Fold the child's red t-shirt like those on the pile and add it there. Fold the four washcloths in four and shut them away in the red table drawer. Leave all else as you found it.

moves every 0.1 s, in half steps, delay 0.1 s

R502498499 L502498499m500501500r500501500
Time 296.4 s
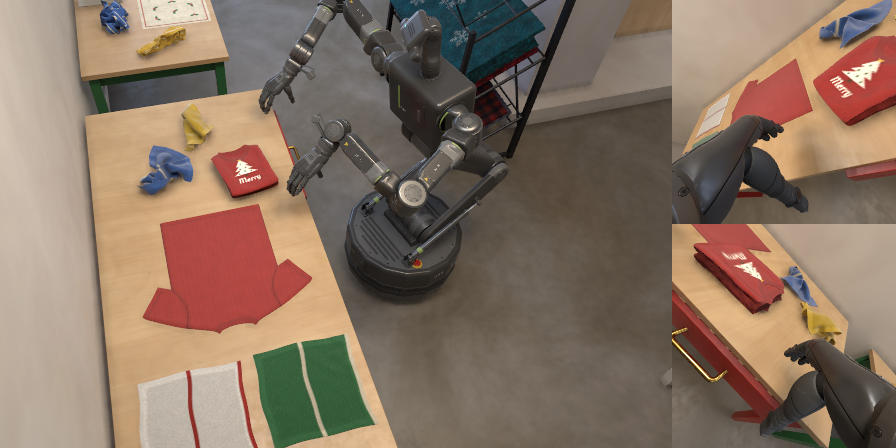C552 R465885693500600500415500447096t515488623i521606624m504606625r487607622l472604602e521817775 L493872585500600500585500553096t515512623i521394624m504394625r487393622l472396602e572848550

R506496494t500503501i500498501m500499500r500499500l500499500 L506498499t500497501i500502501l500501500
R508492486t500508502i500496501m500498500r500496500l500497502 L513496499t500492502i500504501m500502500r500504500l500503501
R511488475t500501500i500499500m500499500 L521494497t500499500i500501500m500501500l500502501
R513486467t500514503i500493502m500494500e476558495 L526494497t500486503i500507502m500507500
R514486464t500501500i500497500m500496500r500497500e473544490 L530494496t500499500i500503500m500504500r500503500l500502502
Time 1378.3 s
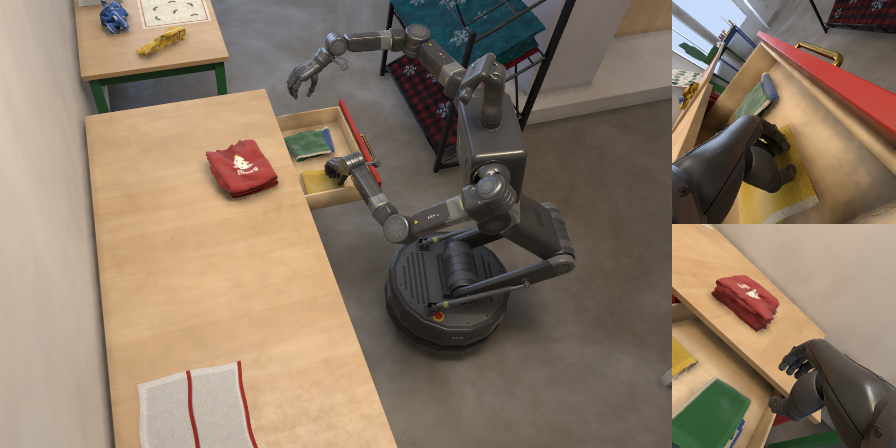C552 R487871693482598489414479453042t515518625i521575626m504575625r487576622l473577609e591831727 L524928640488599498525501403026t515473624i521432626m504432625r487432622l472429609e573888550

Li500502500
L502496499t500498500i500501500r500504500l500505500
Lt501491498i500504499m500502499r500505500l500506500
Lt501485496i500507498m500503499r500505500
Lt501483495i500508498m500504499
Ll500501500
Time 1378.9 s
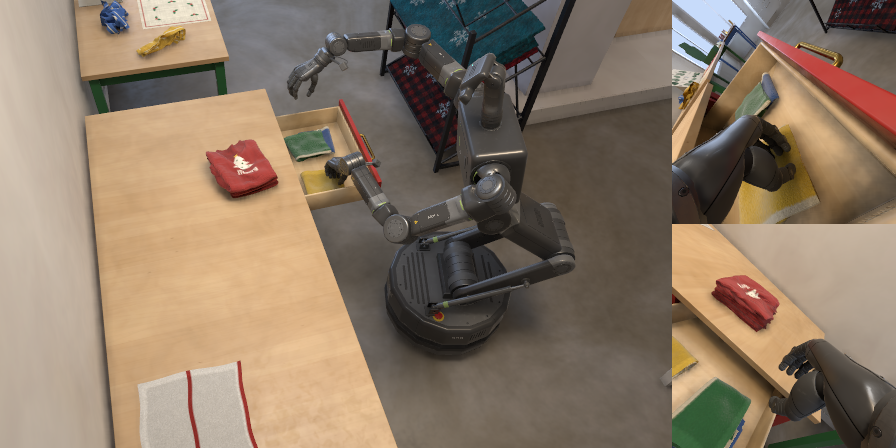C552 R487871693482598489414479453042t515518625i521575626m504575625r487576622l473577609e591831727 L524928640488599498525501403015t516466623i521437624m504434624r487437621l472435609e573888550

Li500504499m500503499r500502500l500502500
Lt500497500m500503500r500502500l500502500
Lt500498500i500503500r500503500l500502500
Lt499513505i500496502m500500502r500499500l500499500
Lt499507503i500498501m500499501r500502500l500502500
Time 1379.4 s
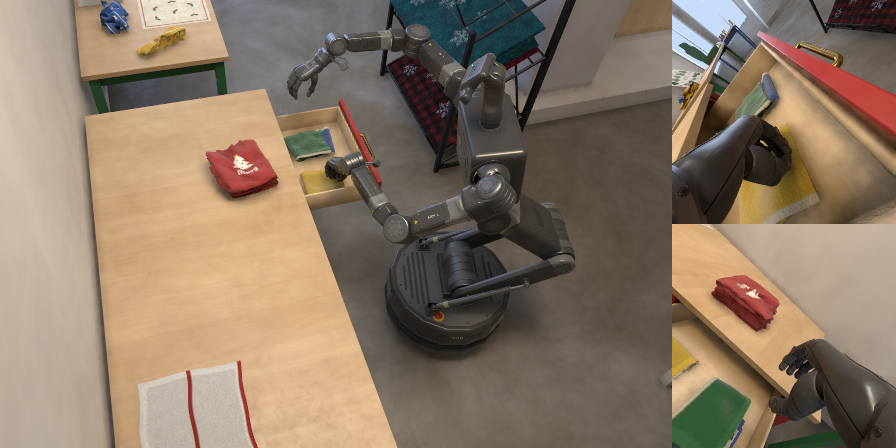C552 R487871693482598489414479453042t515518625i521575626m504575625r487576622l473577609e591831727 L524928640488599498525501403000t516454620i521443623m504439624r487440621l472438609e573888550

Lt499509504i500498502m500500501r501500500l500501500
Lt500501500i500499500r500504500l500504500
Lt501493498i500504499m500503499
L501496497t502486495i500508497m500505498r500504500l500503500
Lt501486495l500502500
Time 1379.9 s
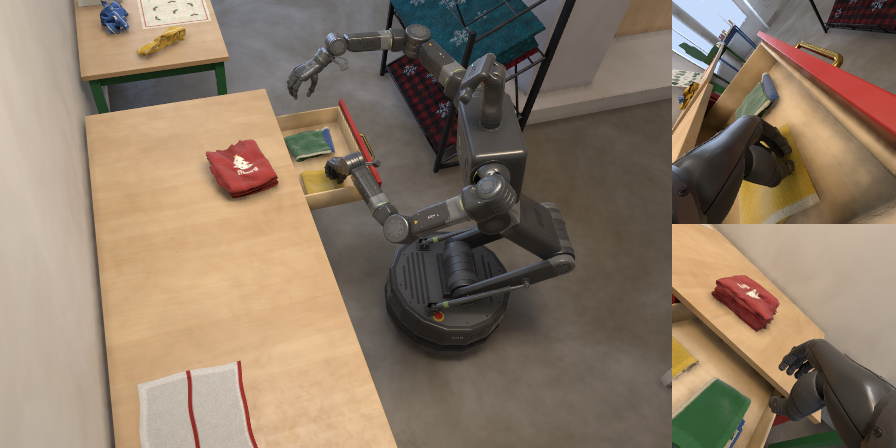C552 R487871693482598489414479453042t515518625i521575626m504575625r487576622l473577609e591831727 L524928640488599498525501403007t515462623i521441625m504439625r487443621l472441609e573888550

hold
L502496499t500497499i500502499
Lt499509504i500498502m500499502r500502500l500503500
Lt500506504i500500502m500501502r500505500l500506500
L502496499t500503503i500502501m500502501r500504500l500504500
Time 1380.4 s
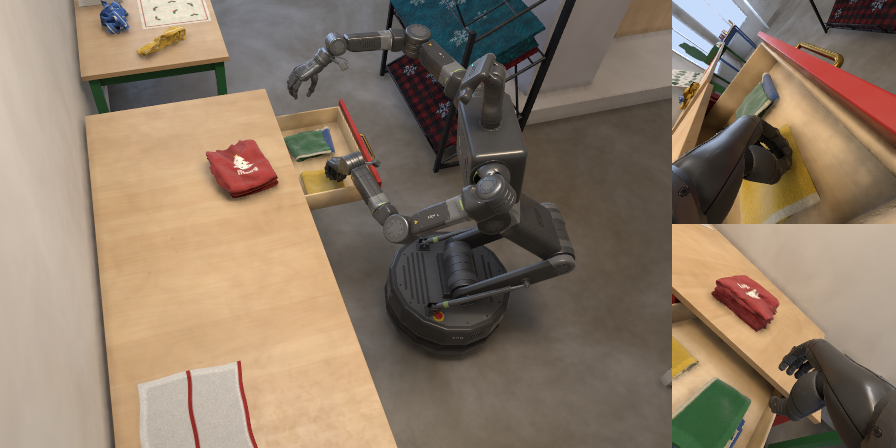C552 R487871693482598489414479453042t515518625i521575626m504575625r487576622l473577609e591831727 L524927640488599498525501403002t515459624i521443626m504443625r487447622l472445610e573888550

Lt500497501i500505500m500505500r500505500l501505500
Lt500495500i500506500m500505500r500504500l501504500
Lt500495500i500506500m500505500
Lt500495499i500507498m500505500
Li499505498m500503500
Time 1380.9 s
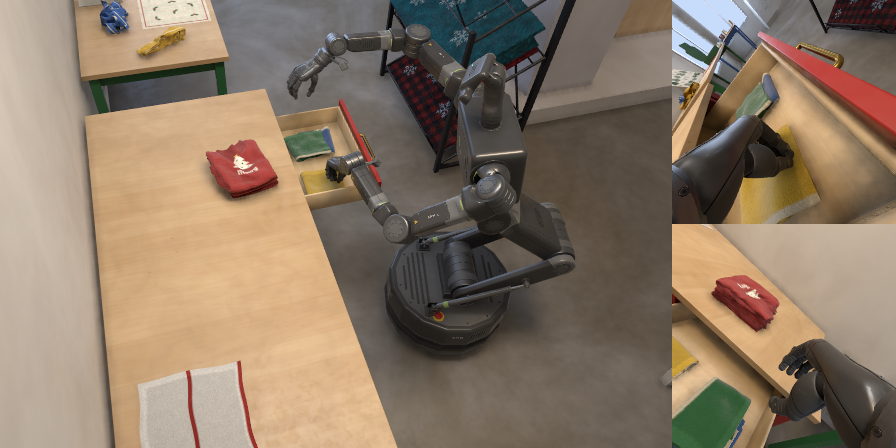C552 R487871693482598489414479453042t515518625i521575626m504575625r487576622l473577609e591831727 L524927640488599498525501403000t515458626i522448626m504449626r487453622l473451610e573888550

Lt501489497i499508497m500503499
Lt502483494i498511496m501504498
Lt503478492i498514495m501506497
hold
Lt503480492
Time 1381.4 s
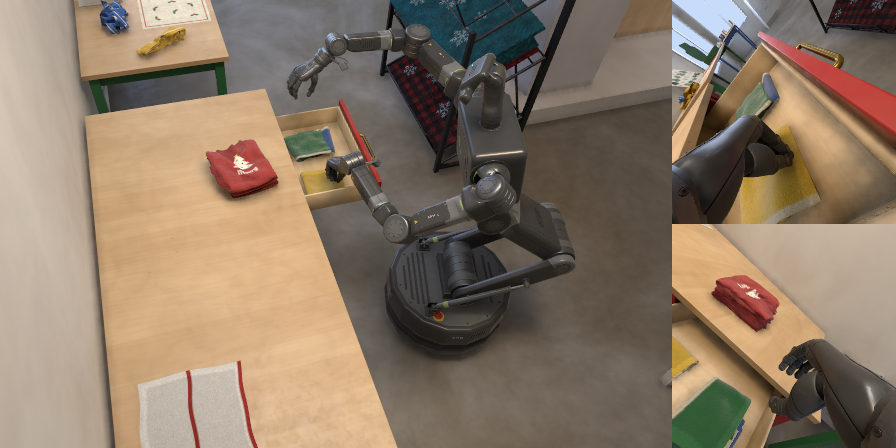C552 R487871693482598489414479453042t515518625i521575626m504575625r487576622l473577609e591831727 L524927640488599498525501403000t514456625i520449626m504450626r487453621l473451609e573888550

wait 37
L502490499
L503482501t503482494i500512496m500505498l500499500
L501480502t502494497i501501499m500499498r500495500l500496500
L501486502t502498499m500500499r500497500l499496500
L502492499t501506499i500496499m500494500r500492500l500492500
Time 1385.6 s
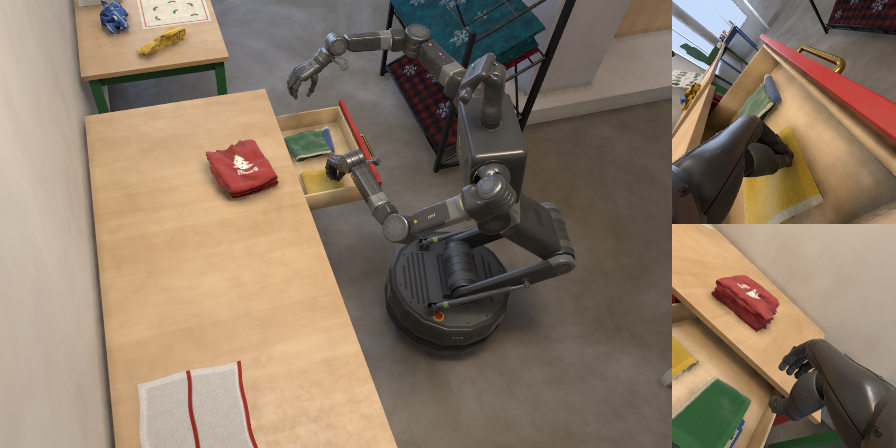C552 R487871693482598489414479453042t515518625i521575626m504575625r487576622l473577609e591831727 L524925640487599498525501403000t514456625i521449626m504450626r487452621l473450609e572887550

Lt501512500i500491500m500489501r500489500l500492500
Li500490501m500491501r500489500l500492500
Li500494500m500494500l500494500
Ll500495500
hold
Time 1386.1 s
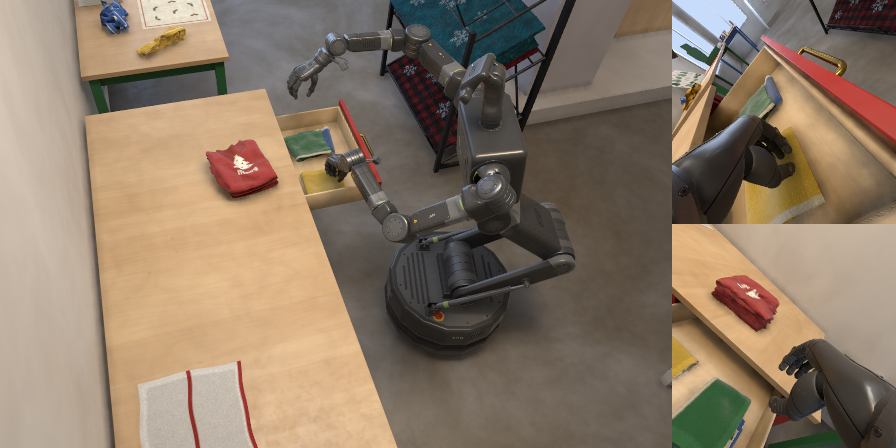C552 R487871693482598489414479453042t515518625i521575626m504575625r487576622l473577609e591831727 L524924640487599498525501403013t515467625i521438626m504440626r487438621l472439609e572887550

hold
Lt500502500i500498500m500498500r500499500l500498500
Lt500503500i500496500m500496500r500497500l500496500
Lt500503500i500497500l500497500
hold
Lt500502500i500498500m500498500r500498500l500498500
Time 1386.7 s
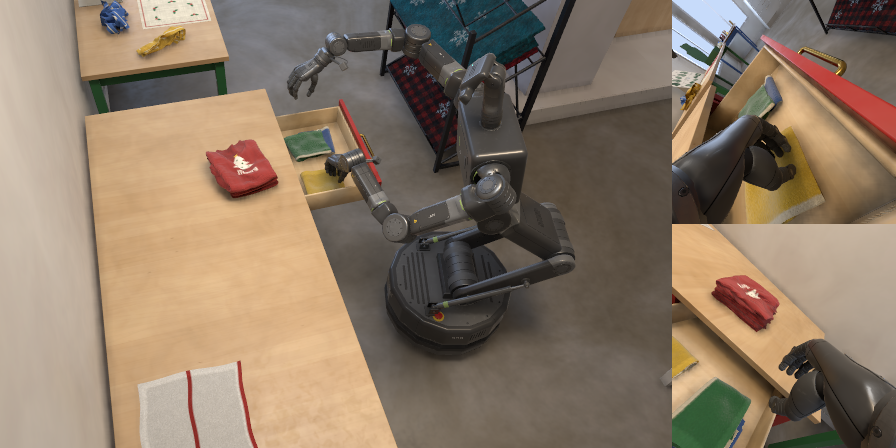C552 R487871693482598489414479453042t515518625i521575626m504575625r487576622l473577609e591831727 L524924640488599498525501403021t515471625i521436625m504435625r487435621l472433609e572887550

Lt500504500i500497500m500497500r500497500l500497500
Lt500503500i500497500r500497500l500497500
hold
Lt500502500i500498500m500498500r500498500l500498500
Lt500504500i500496500m500497500r500496500l500496500
Li500497500m500497500r500497500
hold
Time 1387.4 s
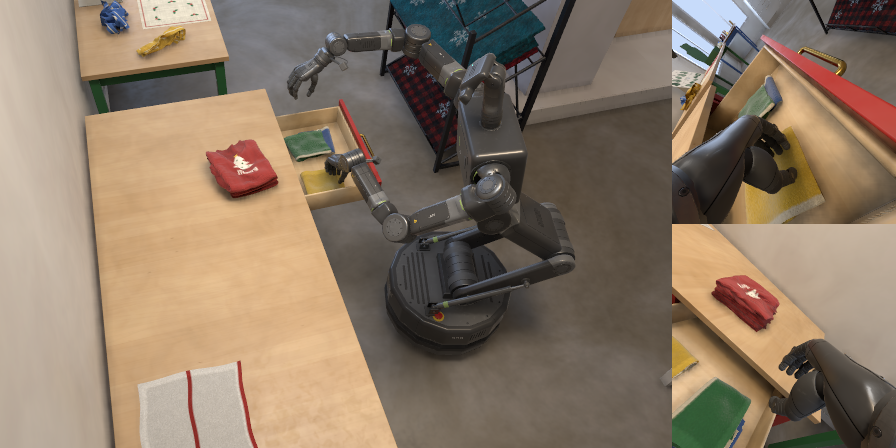C552 R487871693482598489414479453042t515518625i521575626m504575625r487576622l473577609e591831727 L524924640488599498525501403029t515475625i521431625m504431625r487430622l472428609e572887550

Lt500502500i500499500m500498500r500499500l500499500
Lt500503500i500496500m500496500r500497500l500497500
Lr500497500
hold
Lt501502500r500498500l500498500
Lt501504500i500497500m500497500r500496500l500496500
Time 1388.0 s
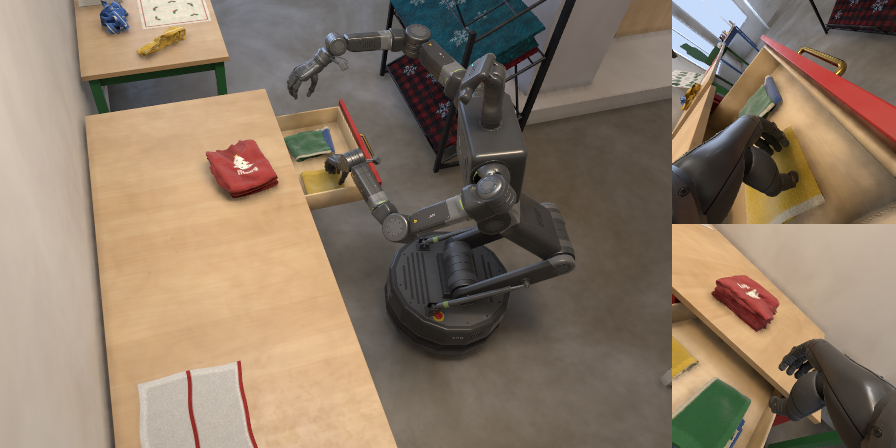C552 R487871693482598489414479453042t515518625i521575626m504575625r487576622l473577609e591831727 L524924640488599498525501403040t515480625i521425625m504425626r487425622l472423609e572887550

hold
Lt500503500
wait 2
Lt500502500i500498500m500498500r500498500l500498500
Lt500503500i500497500m500497500r500497500l500497500
Li500497500
hold
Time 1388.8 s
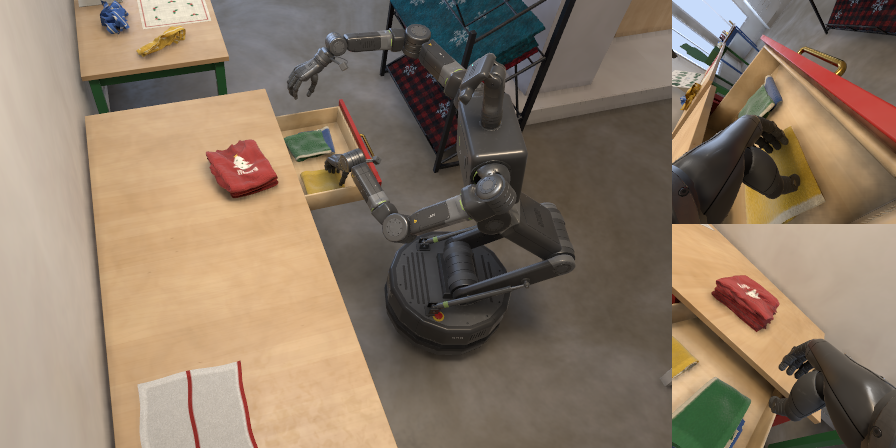C552 R487871693482598489414479453042t515518625i521575626m504575625r487576622l473577609e591831727 L524924640488599498525501403049t515485625i521421625m504421626r487420622l472418610e572887550

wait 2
L502502499
L502506499
L502510499
L502510499
L502510499
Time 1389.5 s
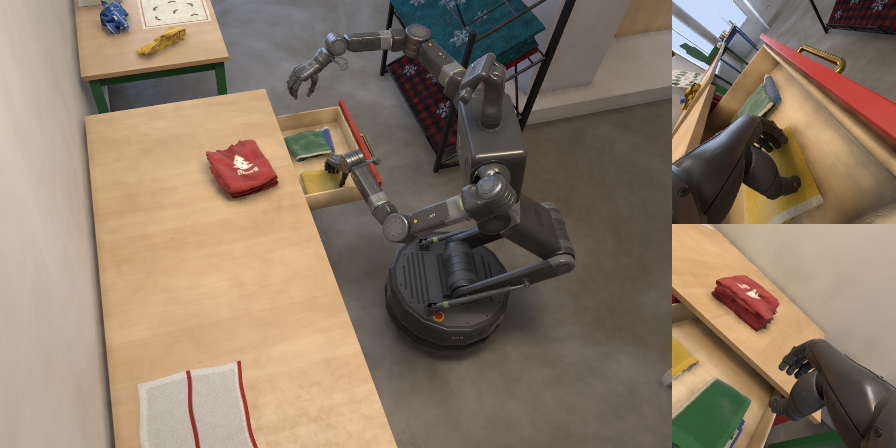C552 R487871693482598489414479453042t515518625i521575626m504575625r487576622l473577609e591831727 L524926641488599498525501403052t515487625i521419625m504420626r487419622l472417610e573887550

L502508499
L501508497
L501508497
L501506497
hold
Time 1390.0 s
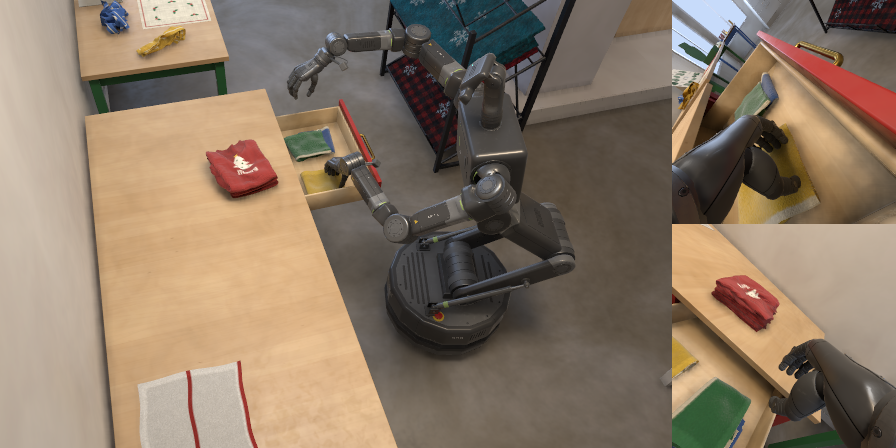C552 R487871693482598489414479453042t515518625i521575626m504575625r487576622l473577609e591831727 L524929641487599498525501403052t515487625i521419625m504420626r487419622l472417610e573888551

Lm501500500
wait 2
Lt500496500i500502500m500501500r500505500l500504500
Lt500489499i500505500m500503500r500506500l500506500
Lt501483497i500508499m500505499
Lt501484497i500509499m500505499r500504500l500504500
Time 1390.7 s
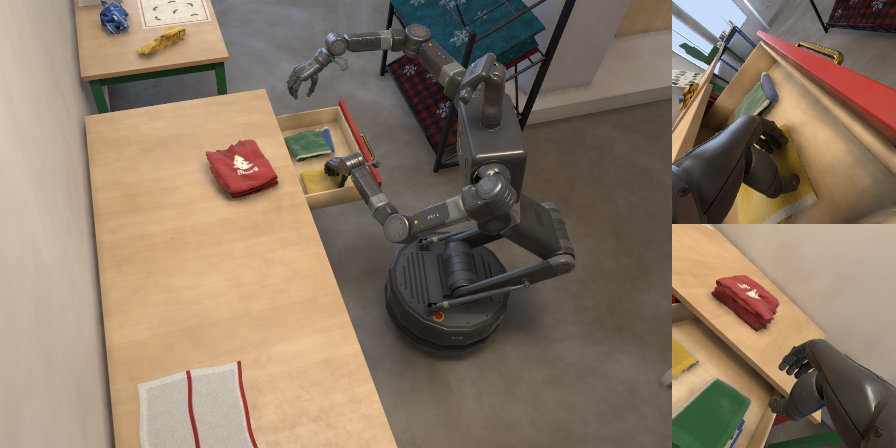C552 R487871693482598489414479453042t515518625i521575626m504575625r487576622l473577609e591831727 L524929641487599498525502403045t515481624i521422625m504421625r487424622l472422610e573888551

Lt501490498i500507499m500505499r500505500l500504500
Lt500499500i500503500m500504500r500505500l500505500
Lt500502501r500503500l500503500
Lt499507502i500498501m500500501r500499500l500499500
Lt499510502i500496501m500498501r500495500l500496500
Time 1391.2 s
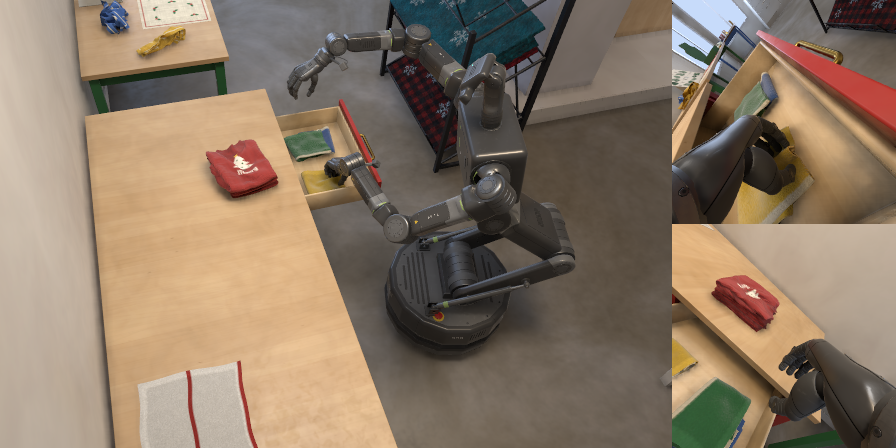C552 R487871693482598489414479453042t515518625i521575626m504575625r487576622l473577609e591831727 L524929641487599498525502403029t516472623i521429625m504427625r487429622l472427610e573888551

Lt499510502i500496501r500495500l500495500
Lt500508501i500496501
L502500499t500506500i500496500m500498500
Lt501505500
Li500497500m500498501
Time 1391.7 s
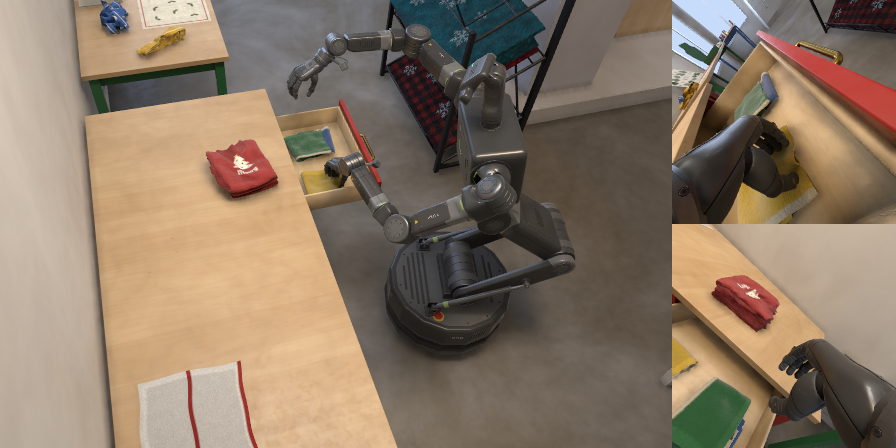C552 R487871693482598489414479453042t515518625i521575626m504575625r487576622l473577609e591831727 L524929640487599498525502403042t514482624i521425625m504425625r487424622l472422610e573888551

Lt501496500i500501500m500500501r500505500l501504500
Lt501488499i500506500m500502500r500506500l501506500
Lt501481497i500509499m500504499
Lt501483497i500509499m500505499
Lt501488497i500507498m500505499r500503500l500503500
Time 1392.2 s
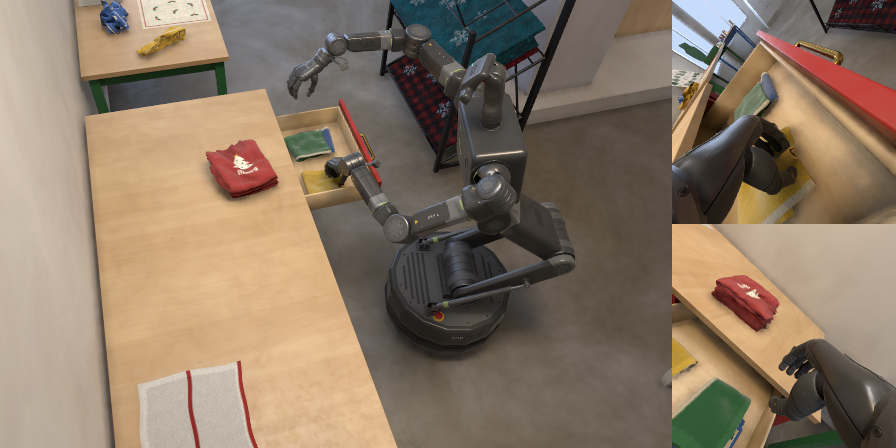C552 R487871693482598489414479453042t515518625i521575626m504575625r487576622l473577609e591831727 L524929641487599498525502403026t516470623i521431625m504427625r487430622l473428610e573888551

Lt500497500i500504500m500504500r500504500l500504500
Lt500501501i500502500
Lt499507502i500498501m500500501r500499500l499500500
Lt499509502i500497501m500500501l500498500
Lt499509502i500496501r500497500l500497500
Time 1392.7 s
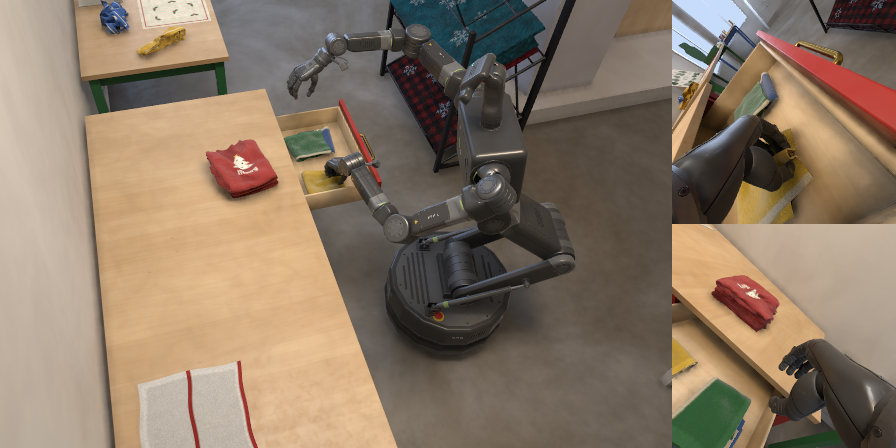C552 R487871693482598489414479453042t515518625i521575626m504575625r487576622l473577609e591831727 L524929641487599498525501403022t515469623i521434625m504431625r487432622l472430610e573888551

Lt500503501i500498501m500499501r500502500l500501500
Lt500503501m500502501r500501500l500501500
Lt500500501m500500501r500504500l500504500
Lt501493498i500503499m500502499r500504500l500505500
Lt501486496i500507498m500504498r500505500
Lt501484495i500508498m500505498
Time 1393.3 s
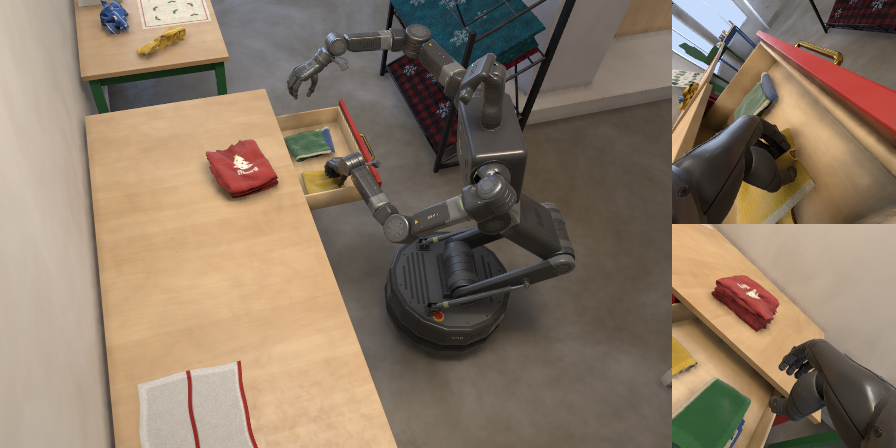C552 R487871693482598489414479453042t515518625i521575626m504575625r487576622l473577609e591831727 L524929641487599498525502403021t515470624i521435625m504432625r487436622l472434610e573888551

Lt501488497
Li500504499l500501500
Lt501494498m500502500r500501500l500502500
Li500505499m500503500r500502500
Ll500502500
Lt501494498r500502500
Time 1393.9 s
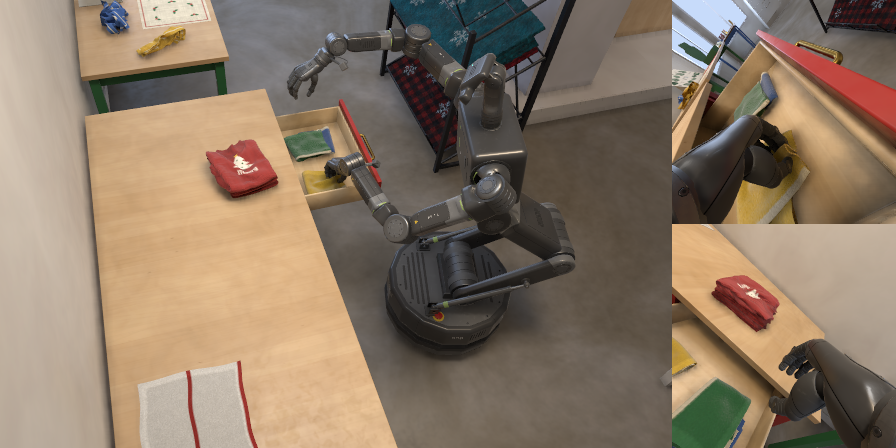C552 R487871693482598489414479453042t515518625i521575626m504575625r487576622l473577609e591831727 L524929641487599498525501403005t516459621i521440624m504437624r487440622l472438610e573888551

Li499505499m500503500
Ll500501500
Lt501493498i500506499r500501500
L501498497m500503499r500502500l500502500
Lt501492497i500506498
Lt501491497i499507498m500503499r500502500
hold
L502498499
Lm500503499l500501500
Lt501491497r500501500
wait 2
L501492497t501490497
L501484497499500503500m501503499r500501499
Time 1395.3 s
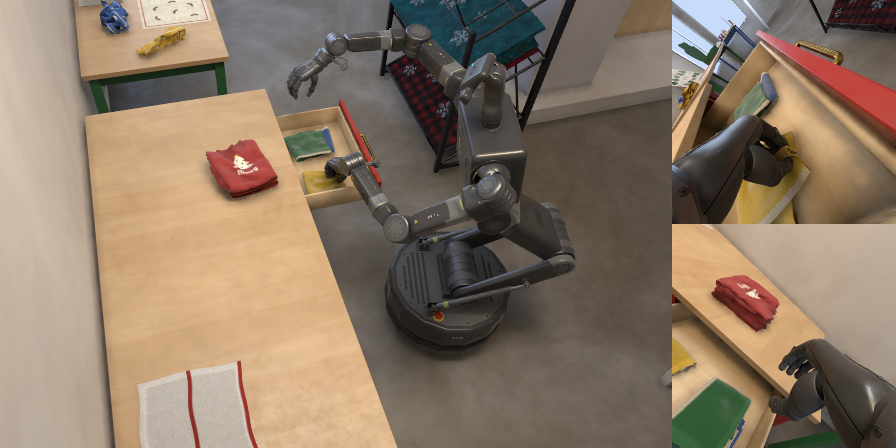C552 R487871693482598489414479453042t515518625i521575626m504575625r487576622l473577609e591831727 L524929641488599498525501403004t516459622i520441625m504439624r487443622l472441610e573888551

L501480497i500508497m501504499l501501500
L499480498500500504500t501490496r500502500
L499482498500500504500
L498484497
L498488497499500503500
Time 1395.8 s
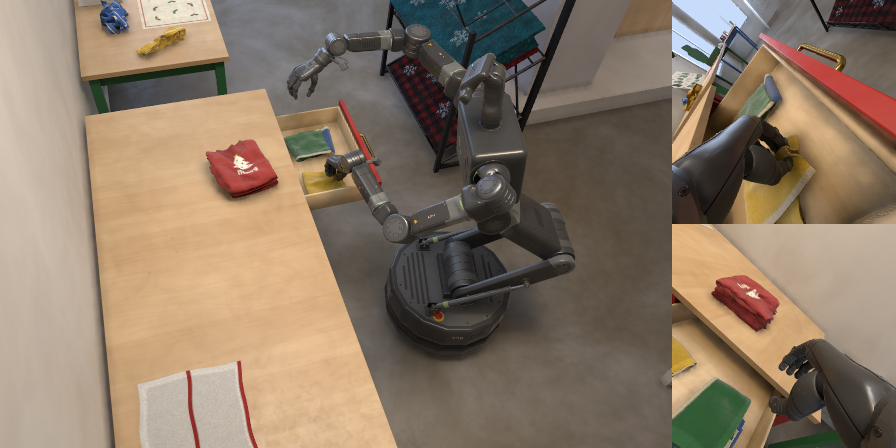C552 R487871693482598489414479453042t515518625i521575626m504575625r487576622l473577609e591831727 L524925640485599498525502403003t516458622i521440625m504439625r487444622l473442610e572887550

L496490498498500504500
L496494498
L495494496499500503500
L493496495
L490496494501500502500
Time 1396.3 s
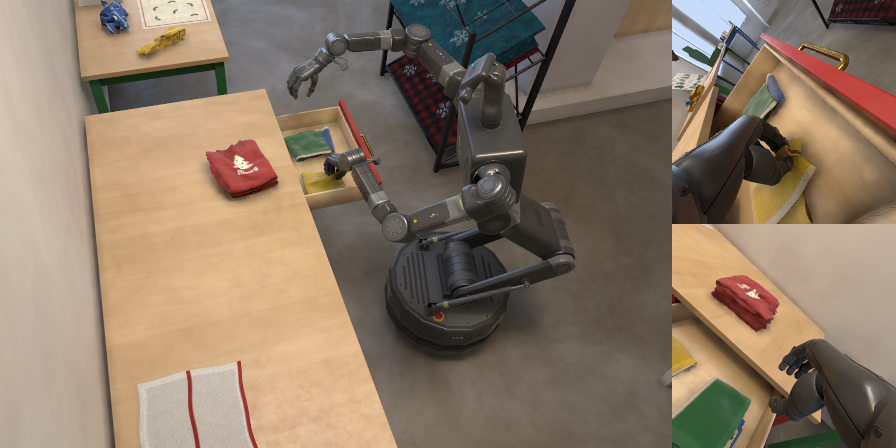C552 R487871693482598489414479453042t515518625i521575626m504575625r487576622l473577609e591831727 L522923640483598497525501403003t516458622i521440625m504440625r487444622l473442610e572886550

L488496495501500502500
L488496495499500503500
L487496494499500503500
L485496495
L484498493501500502500
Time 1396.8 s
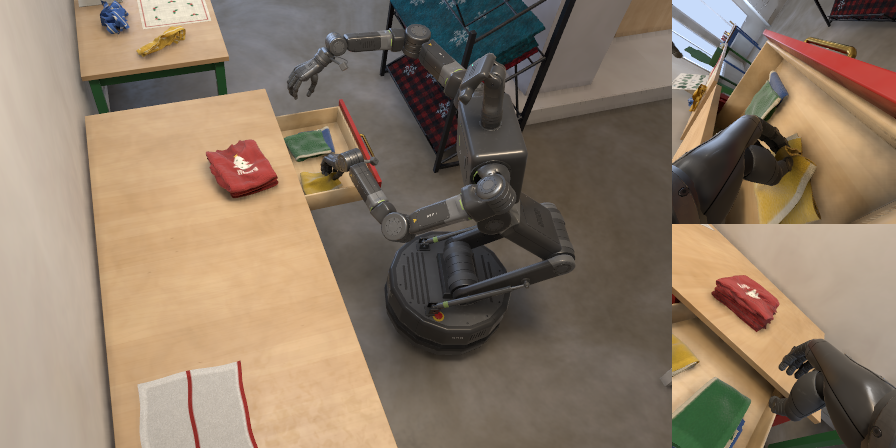C552 R487871693482598489414479453042t515518625i521575626m504575625r487576622l473577609e591831727 L519923639481598496525501403003t516458622i521440625m504440625r487444622l473442610e571885550

L483498494499500503500
L482498492
L483496494
L488496495501500502500
hold
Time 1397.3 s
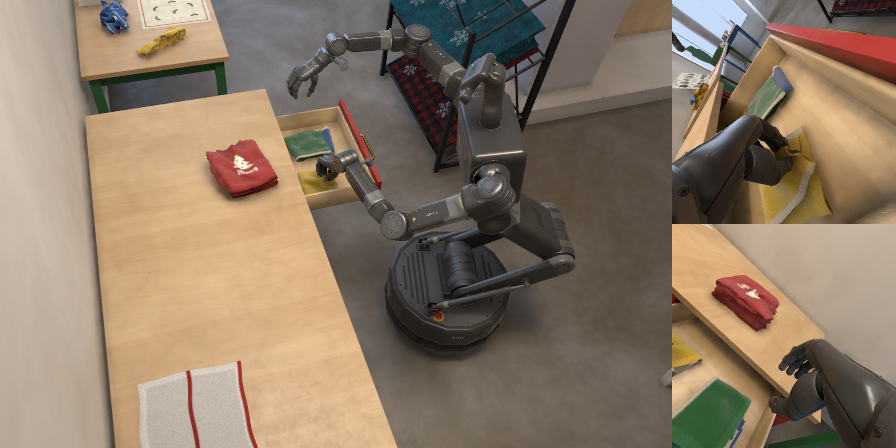C552 R487871693482598489414479453042t515518625i521575626m504575625r487576622l473577609e592831727 L514923638480598496525501403003t516458622i521440625m504440625r487445622l473442610e570883551

hold
hold
L501494497501500495500e491488501
L496488498503500489500e484478500
L492480493504502484500e476464502
L490476494506502478500e475458505
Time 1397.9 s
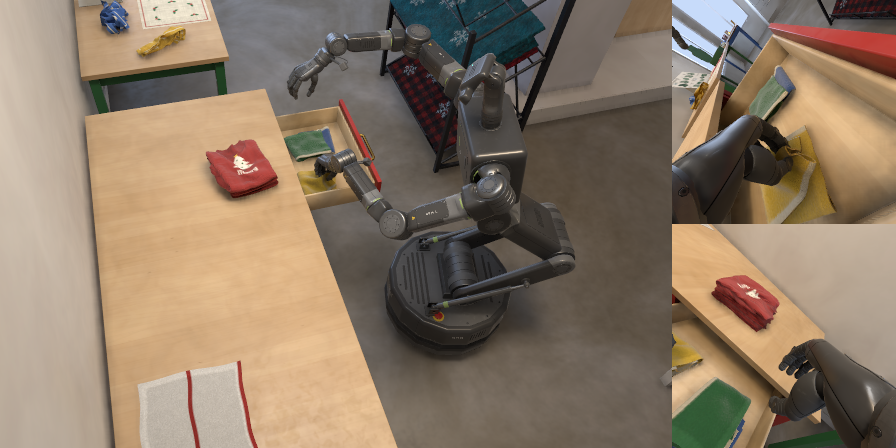C552 R487871693482598489414479453042t515518625i521575626m504575625r487576622l473577609e592831727 L513922637483598497525501403003t516458622i521440625m504440625r487445622l473442610e568881550

L489472493506502475500e475454508
L489474493505502474500e475456512
L489474493505502474500e477456516
L487472494508500474500e482456520
L487472494508500474500e485456525
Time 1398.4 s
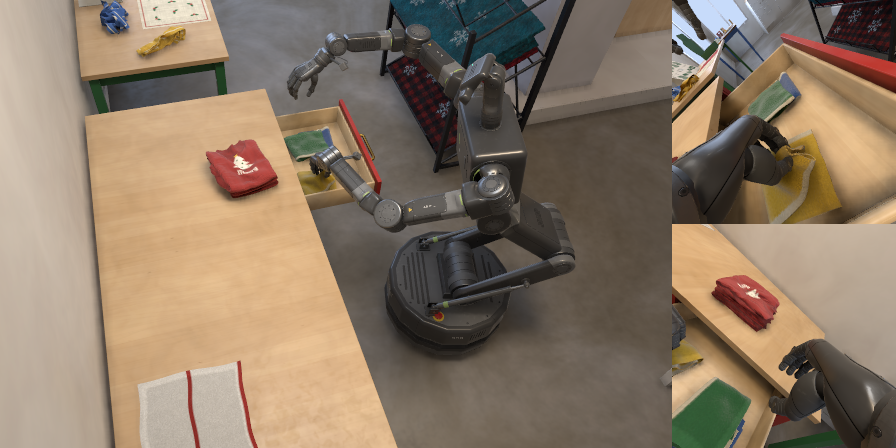C552 R487871693482598489414479453042t515518625i521575626m504575625r487576622l473577609e592831727 L511916636506600502523501403003t516458622i521440625m504440625r487445622l473442610e561869552

L489474493506500475500e488458530
L493480495504502479500e490466531
L495482496505502485500e493474527
L498488497502500492500e497484518
L501492497
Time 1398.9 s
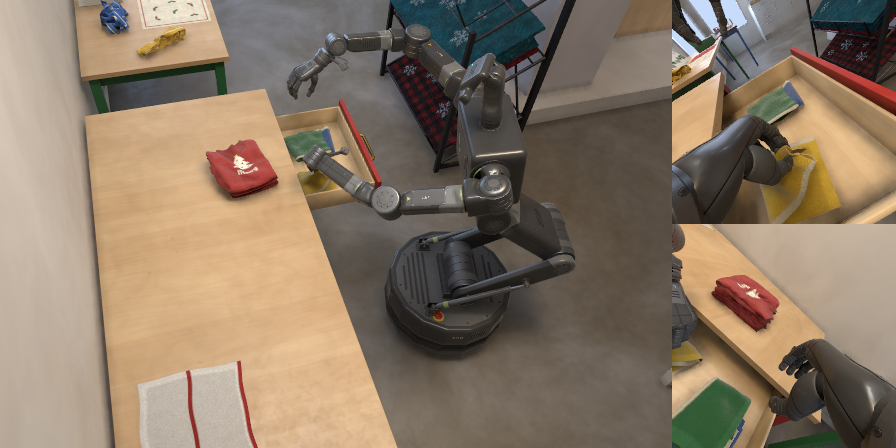C552 R487871693482598489414479453042t515518625i521575626m504575625r487576622l473577609e592831727 L509912636522597507523501403003t516458622i521440625m504440625r487445622l473442610e559862557

hold
hold
hold
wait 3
L506500499501500502500
L511504498500502504500
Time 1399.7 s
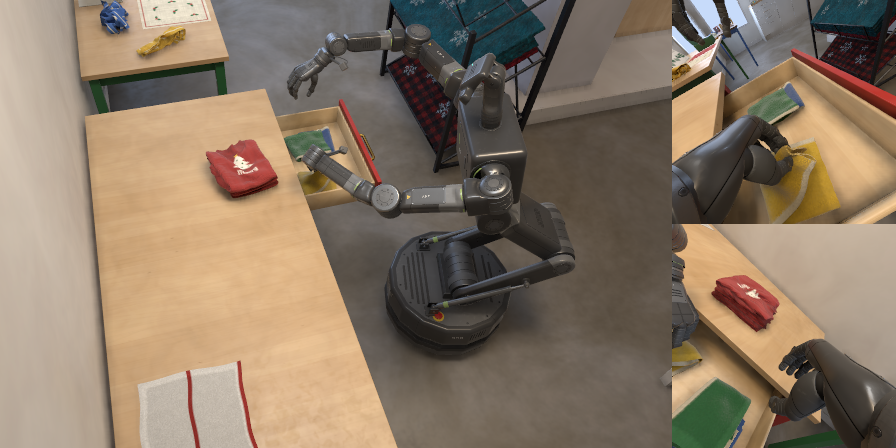C552 R487871693482598489414479453042t515518625i521575626m504575625r487576622l473577609e592831727 L509911636523597507523501403003t516458622i521440625m504440625r487445622l473442610e559862557

L515510498500502507500e499504482
L520514498498502508500e498502476
L521516500498500508500e499502478
L521518500498500508500e501504481
L519518501499502510500e501506486
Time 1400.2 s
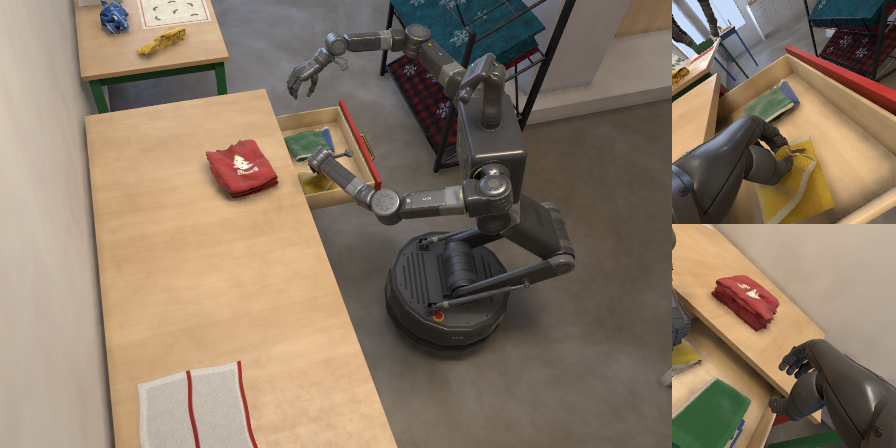C552 R487871693482598489414479453042t515518625i521575626m504575625r487576622l473577609e592831727 L512915636517598505522501402003t516458622i521440625m504440625r487445622l473442610e559863553

L516518500497502511500
L516520500498502513500
L514520501497500515500
L514520501497502515500
L514518501497502515500
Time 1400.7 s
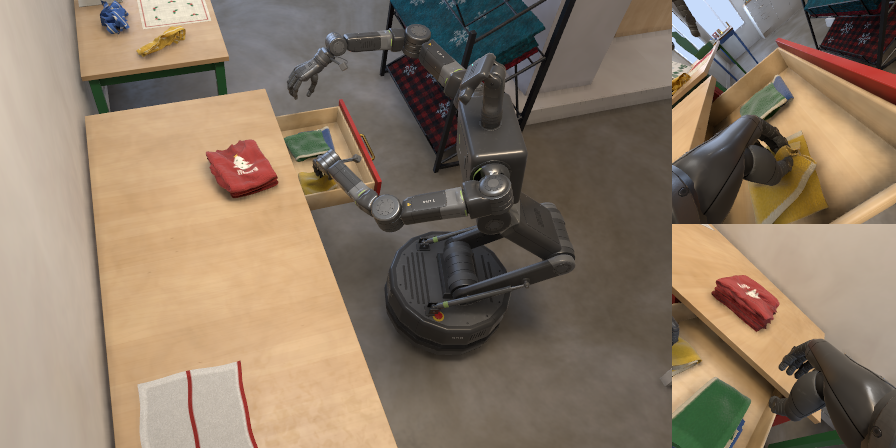C552 R487871693482598489414479453042t515518625i521575626m504575625r487576622l473577609e592831727 L515920636507600503521501402003t516458622i521440625m504440625r487445622l473442610e560865548

L513522499497502515500
L512522497497500515500
L509518499496500514500
L506512499497500511500
L504506500
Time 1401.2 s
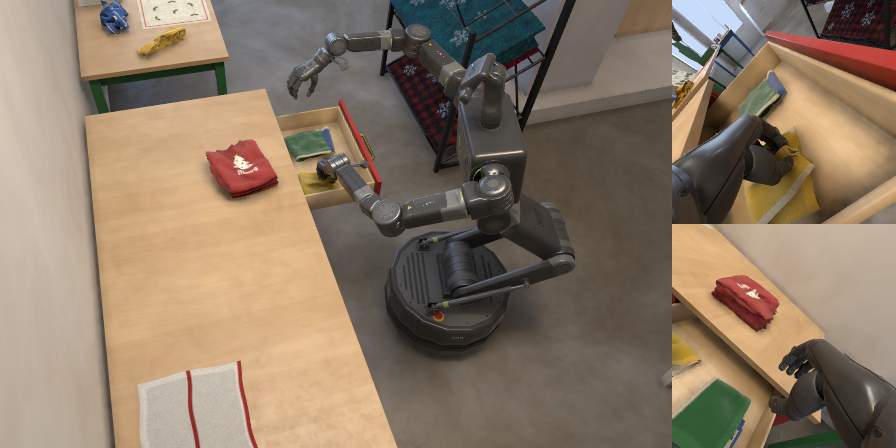C552 R487871693482598489414479453042t515518625i521575626m504575625r487576622l473577609e592831727 L517926636494600500520501402003t516458622i521440625m504440625r487445622l473442610e560867545

hold
hold
hold
L499492498503500498500
L495484496504500495500
L490476494507502492500
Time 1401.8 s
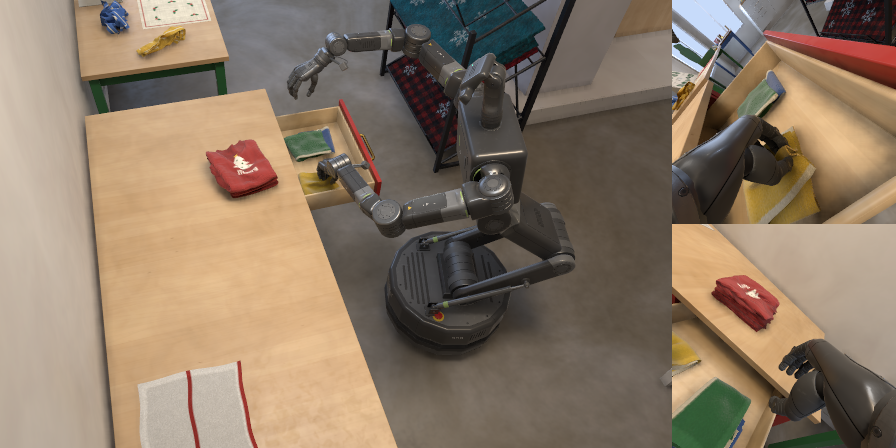C552 R487871693482598489414479453042t515518625i521575626m504575625r487576622l473577609e592831727 L517926636494600501520502402003t516458622i521440625m504440625r487445622l473442610e561867545

L485470495510502489500
L485470497512500488500
L486470499511500487500
L488472500509502488500
L488472503512502488500
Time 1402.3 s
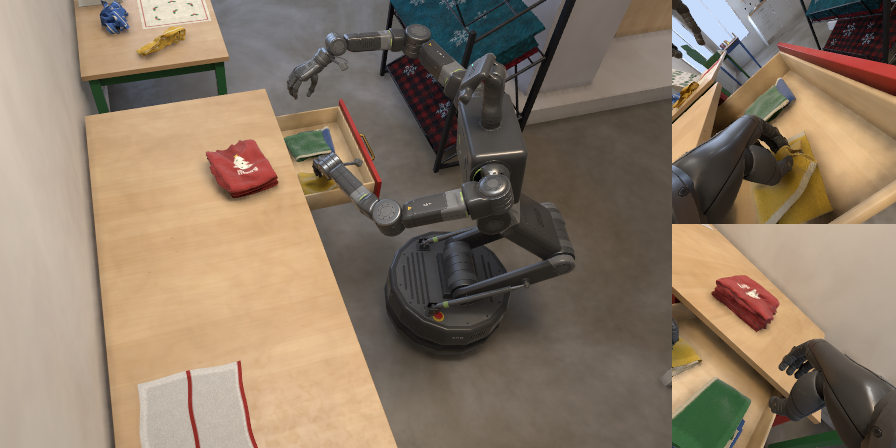C552 R487871693482598489414479453042t515518625i521575626m504575625r487576622l473577609e592831727 L514919636504600509519508402003t516458622i521440625m504440625r487445622l473442610e560867545

L489476504516504491500
L490476506518508492500
L489478509519510493500
L487480514522510494500e499494531
L488482519522510494500e497488539
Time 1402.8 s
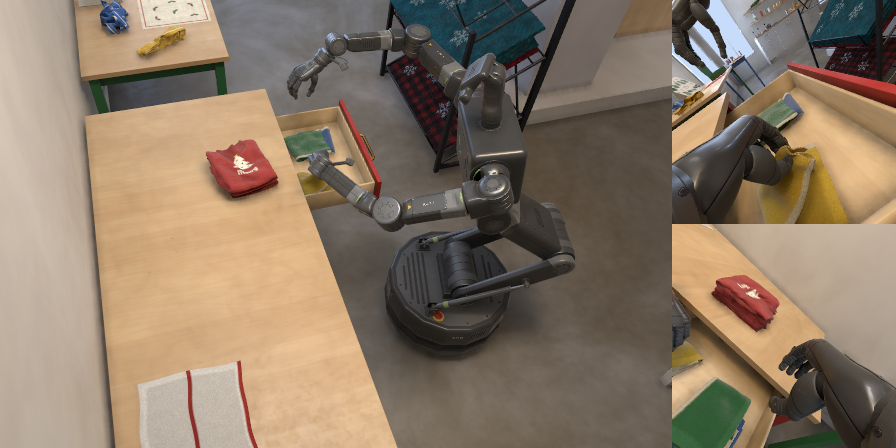C552 R487871693482598489414479453042t515518625i521575626m504575625r487576622l473577609e592831727 L511914639512597522515520403003t516458622i521440625m504440625r487445622l473442610e561868549

L485482518521510497500e497482546
L489484518517508497500e500484548
L494488513512506497500e500484544
L500492507508504498500
hold
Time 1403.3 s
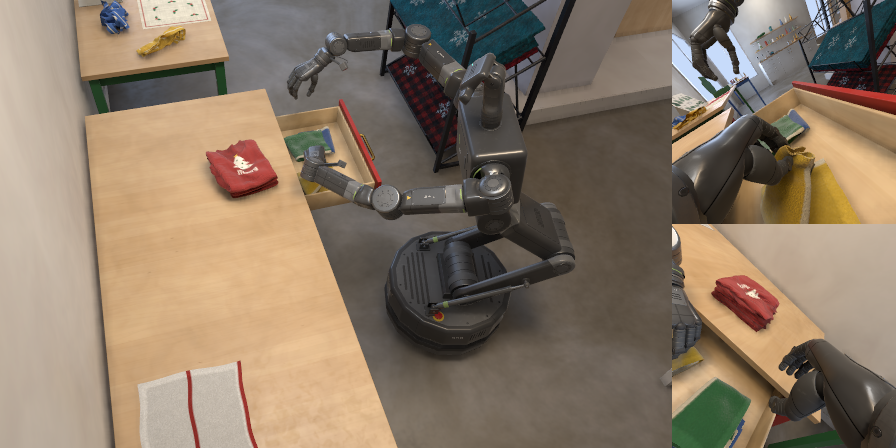C552 R487871693482598489414479453042t515518625i521575626m504575625r487576622l473577609e592831727 L508911644518592535509534406003t517458622i521440625m504440625r487445622l473442610e560864560

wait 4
L502498496
hold
hold
L503498498
hold
hold
hold
L505502501501500502500
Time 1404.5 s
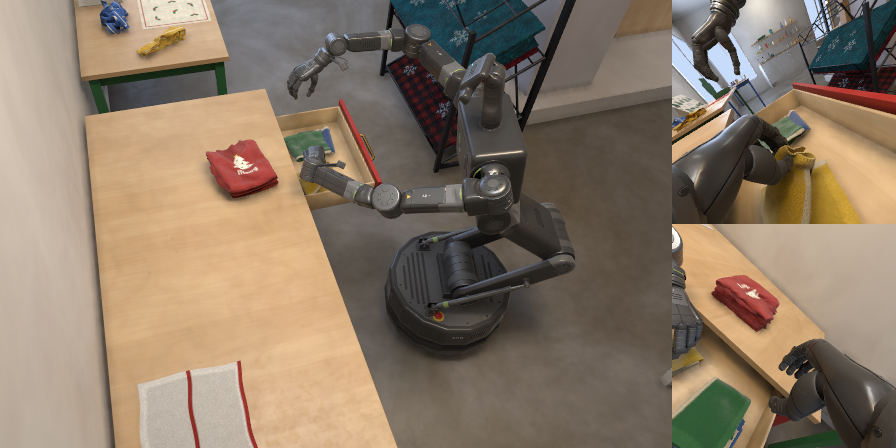C552 R487871693482598489414479453042t515518625i521575626m504575625r487576622l473577609e592831727 L508911644518592535509534406003t517458622i521440625m504440625r487445622l473442610e560864560

L506508503499500503500
L507518505500498504500
L508522507499498505500
L510522506500498507500
L509518504500498507500
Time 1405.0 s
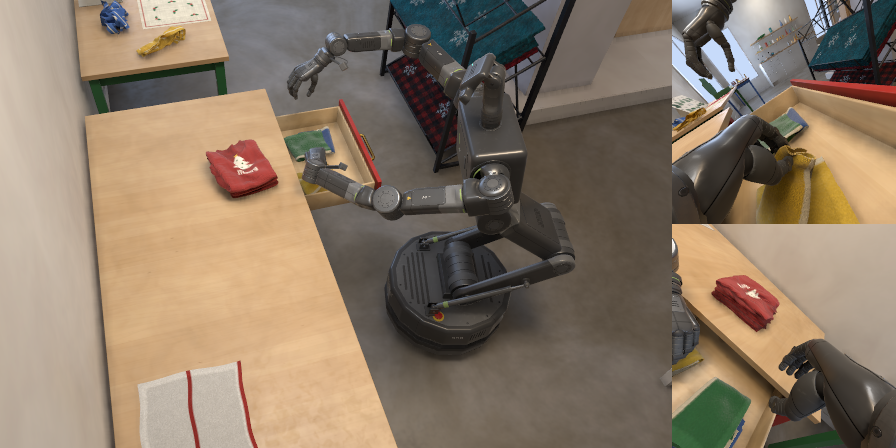C552 R487871693482598489414479453042t515518625i521575626m504575625r487576622l473577609e592831727 L509915645515593535509534406003t517458622i521440625m504440625r487445622l473442610e561866560

L510516501501498506500e501510490
L509514499500496504500
L509508495500496504500
L509506488500494504500
L512504481500492504500
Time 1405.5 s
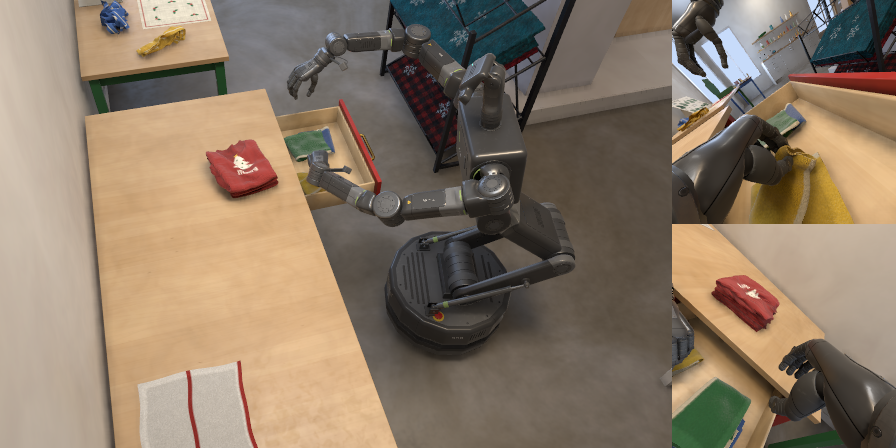C552 R487871693482598489414479453042t515518625i521575626m504575625r487576622l473577609e592831727 L510919645509593535510534407003t517458622i521440625m504440625r487445622l473442610e562870554

L514504473500492504500
L515504470500492504500
L515504470498492504500
L514502473495492503500
L514502476492492502500
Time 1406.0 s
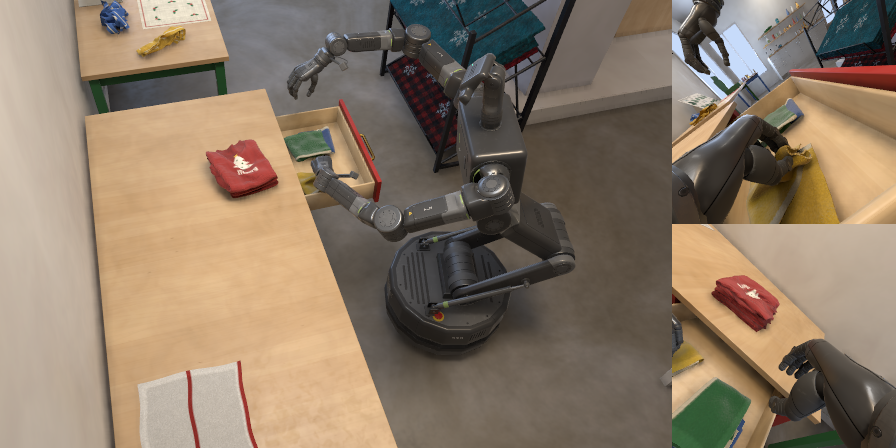C552 R487871693482598489414479453042t515518625i521575626m504575625r487576622l473577609e592831727 L513921639503594534515533407003t516458622i521440625m504439625r487445622l473442610e563872541

L513502479490492503500
L514502480488492503500
L514504480488492503500
L513502479488490503500e489468481
L512502481489492502500
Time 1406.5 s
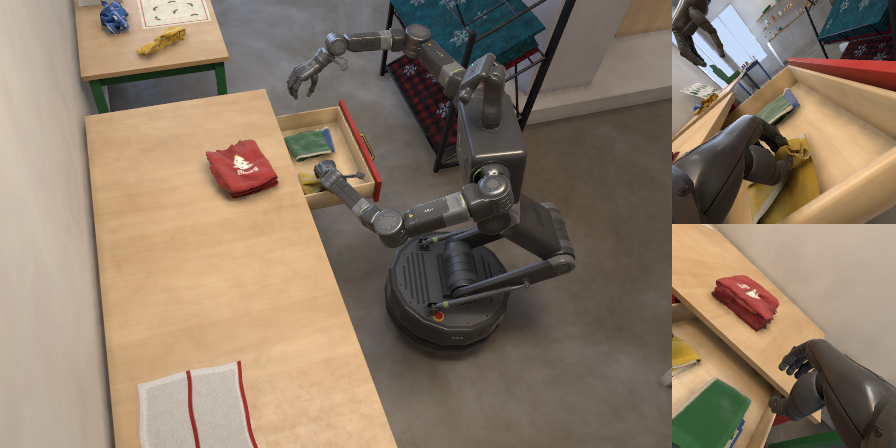C552 R487871693482598489414479453042t515518625i521575626m504575625r487576622l473577609e592831727 L515922634499597526521525406003t516458622i521440625m504440625r487445622l473442610e561868536

L508500486491494501500
hold
L503498498
hold
hold
hold
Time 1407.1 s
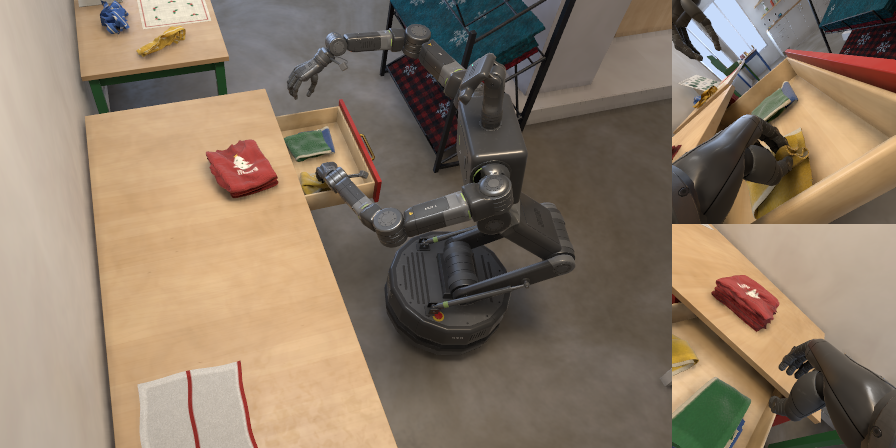C552 R487871693482598489414479453042t515518625i521575626m504575625r487576622l473577609e592831727 L517923632498598521524521405003t516458622i521440625m504440625r487445622l473442610e560864533

hold
hold
hold
L500498500
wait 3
L503496498497500499500
L503494501492500498500
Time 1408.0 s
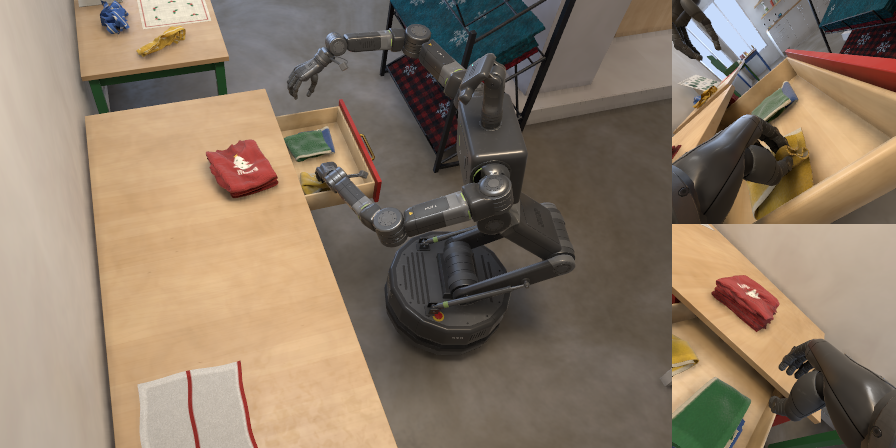C552 R487871693482598489414479453042t515518625i521575626m504575625r487576622l473577609e592831727 L516923632498598521524521405003t516458622i521440625m504440625r487445622l473442610e560864533

L502490503485502495500
L502488503481502495500
L504488502480502493500
L504488502478502494500
L502490503477502493500
